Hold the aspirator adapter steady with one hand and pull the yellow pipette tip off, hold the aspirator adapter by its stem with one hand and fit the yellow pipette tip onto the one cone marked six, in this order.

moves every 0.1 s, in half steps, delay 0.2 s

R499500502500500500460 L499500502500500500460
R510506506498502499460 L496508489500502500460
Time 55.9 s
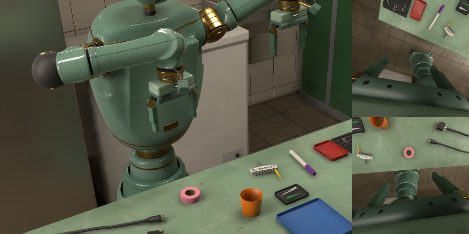C528 R486657539500600500418500443110e415609528 L575640613500600499419500442110e588602681

R527516515493506496460 L492524467502506501460
R544528525488508495460 L489542443502510501460
R559538533487510494465 L484554427502512501462
R566542537484512494500 L480560419502514501500
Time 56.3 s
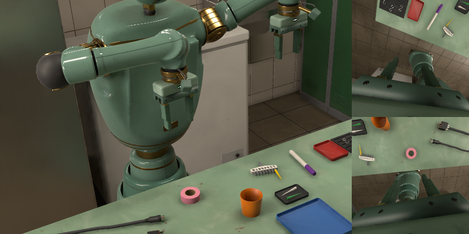C528 R492661542502600495415499447030e421610528 L574645606500600501416500445032e589602674

R566542537482512493500 L482562418502514501500
R568542535484512491500 L480562419502514501500
R568544535484512491500 L479562418502514501500
R567544532484512491500 L479564418502514501500
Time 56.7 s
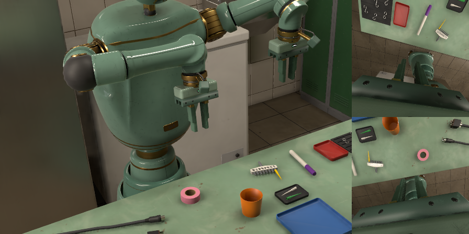C528 R506670550505598482411497455024e438613529 L570658588499600504411501454024e589606655

R566544531482512490500 L479564421500514500500
R567544529482514490500 L478566422500514500500
R567544529484512491500e581528539 L478566422502514501500
R568546525482512493500e577530543 L478568422502514501500
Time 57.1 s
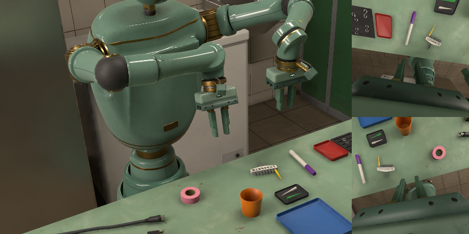C528 R521680556509595469406497465024e456617536 L566672570498600507407501464024e585614636

R568548522482512493500e574532549 L478570425500514500500
R566550518482512493500 L475572431499514502500
R567552511482512490500 L473574434499514502500
R558544503484510491500 L475568446500512500500
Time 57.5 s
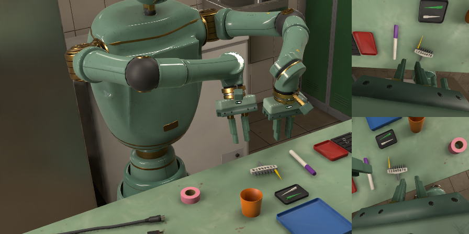C528 R536691561509590457403497474024e473624547 L561688554498600509404500474024e575626619

R541534496487508494500 L479556469500508500500
R524520494 L486536485500506500500
R508508497 L494512495
R501500498498500499500
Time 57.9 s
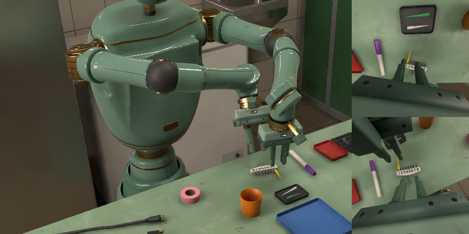C528 R546699561510585448402499480024e481630555 L557700546497599511402500480024e567635611

hold
hold
hold
hold
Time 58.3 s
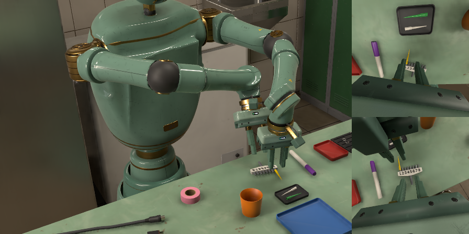C528 R546699561510585448402500480024e481630555 L557700546498599511402500481024e567635610

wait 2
R500516500501502498500 L505514504498498499500
R500532500501504498500 L509528505
R502538501 L509536505
R502536501 L506536502
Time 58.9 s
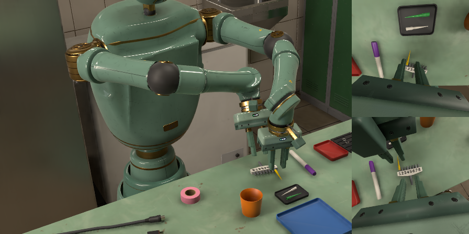C528 R546703561510585448402500482024e482633555 L558703546498599510402500480024e568637611

R499528502 L502528501
R499516502 L499516502
L499506502
hold
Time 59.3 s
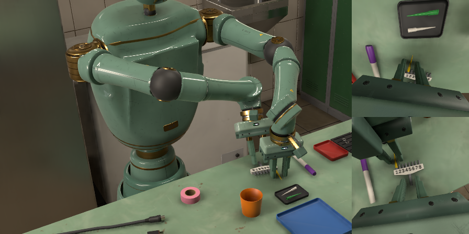C528 R547709561510585448402500482024e482637556 L559709547498599510402500480024e567640611

hold
R499502502500500500476 L499502502500498500491
hold
R500502500
L502500501
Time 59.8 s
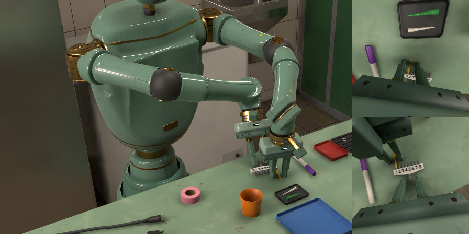C528 R546708561510585448402500482007e482637557 L559709547498600510402501479015e567640611

L502500501500500500485
hold
hold
hold
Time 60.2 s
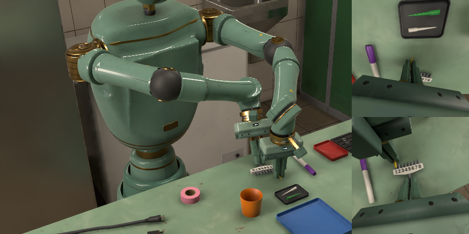C528 R546709561510585448402500482006e482637556 L559709547498600510402501479003e568640611

L500500500
L501500496
L501500490
L502500486
L503500484
R499502504 L505500486
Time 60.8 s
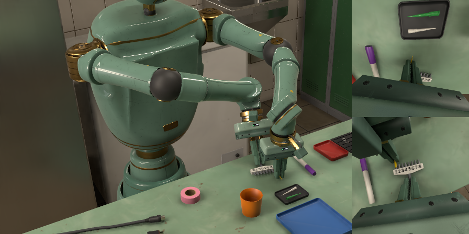C528 R546709560510585447402500483006e482637556 L559709546498599510402500479003e566641610

L498498487
L484498488
L470498489
L455498490
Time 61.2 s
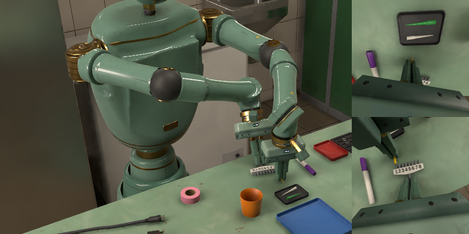C528 R546709560510585448402500482006e482637556 L559709543498599510402500479003e562641607

L454500495
L466502499
L482502503
L493500502
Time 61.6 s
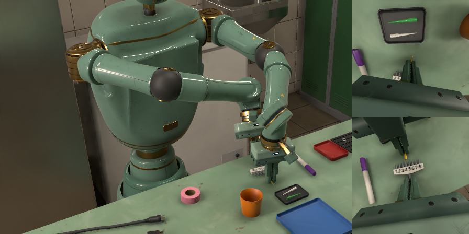C528 R546709560510585448402500482006e482637556 L550709541499600510402501479003e559641606

hold
hold
L497500503500502500500
L496502505500504500500
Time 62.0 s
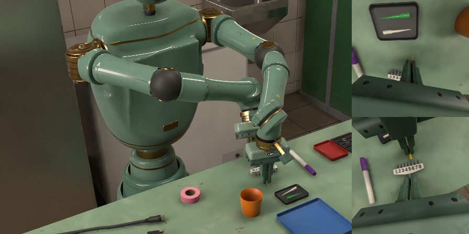C528 R546709560510585448402500482006e482637556 L549709541498600510402501479003e559641605

L496502507
L496500510
L497500513
R500502497 L497502513
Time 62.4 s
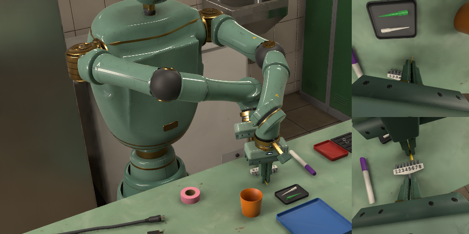C528 R546709561510585448402500482006e482637556 L548709542499600509402501481003e561641606

L497502513
R502502491 L497502513502500501500
L497500513
R501502490
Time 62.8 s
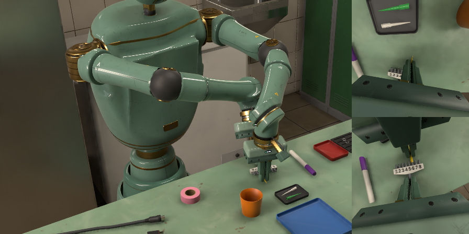C528 R546708561509585448402500482006e482637557 L548709544499600509402501481003e563641608

hold
L498502506
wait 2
R499500492 L497500503
R500500494 L498500499
R500500497
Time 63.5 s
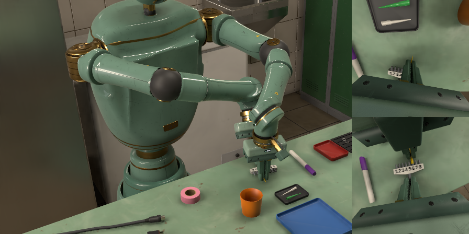C528 R546709561509585449402500482006e482637556 L548709545499600509402501481003e564640608

L500500497
hold
hold
hold
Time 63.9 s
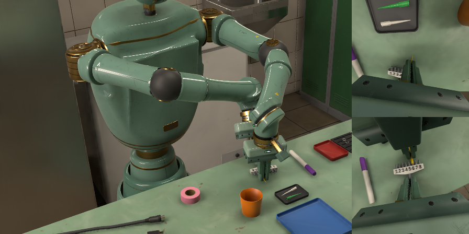C528 R546709561510585448402500482006e482637556 L548709544498599510402500481003e563641608

R499498502500500500514 L500500500500500500517
hold
L500500500
R500500500
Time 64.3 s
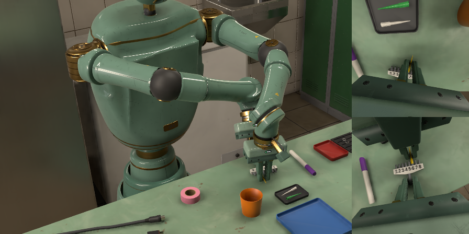C528 R546708561509585448402500482020e482636556 L548709544498599510402500481020e562641607

R500490500500500500504 L500488500500500500504
R499468502 L502468501
R493442502500500500540e491466489 L505442504500500500540e512460508
R485420502500500500540e485450484 L512422508500500500540e516446512
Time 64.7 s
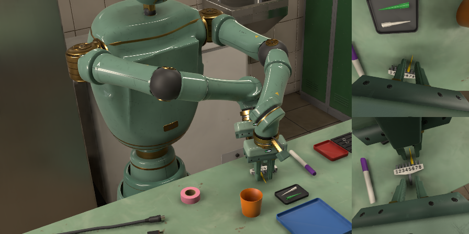C528 R546706561509585448402500482024e482634556 L548706544498599510402500481024e563639608

R475410505500500500540e479438482 L521410513500500500540
R465408507500500500540 L532410518500500500540
R458416509500502500540 L538416520500500500538
R454428507499502502510 L537428522
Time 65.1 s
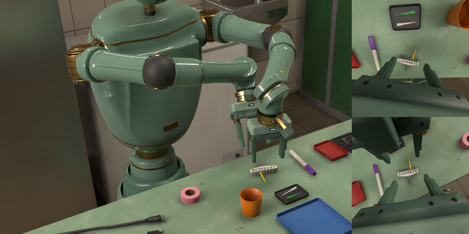C528 R541687562510585448402501482100e477621552 L553688547499600509402501481102e568627611

R464450505 L530450518
R482478503 L516476509
hold
hold
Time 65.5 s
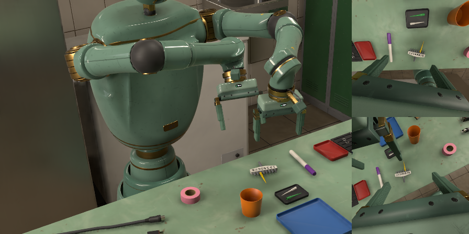C528 R534676563510585448402500482110e473613550 L559677550498600509402500481110e571621616

hold
R499498502
hold
hold
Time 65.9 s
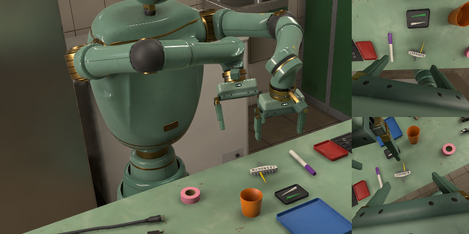C528 R534676563509585448402500483110e473613550 L559677550498600510402500481110e571621615

hold
hold
hold
hold
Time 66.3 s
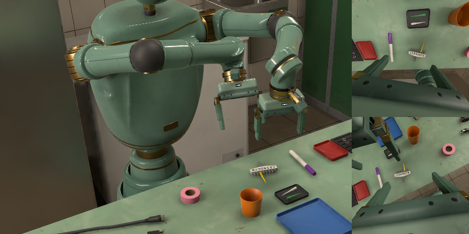C528 R534676563509585448402500483110e473613550 L559677550498600510402500481110e571621615

hold
hold
hold
hold
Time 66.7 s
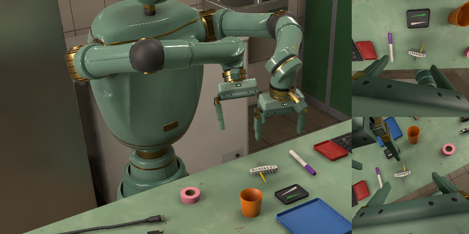C528 R534676563509585448402500483110e473613550 L559677550498600510402500481110e571621615

done
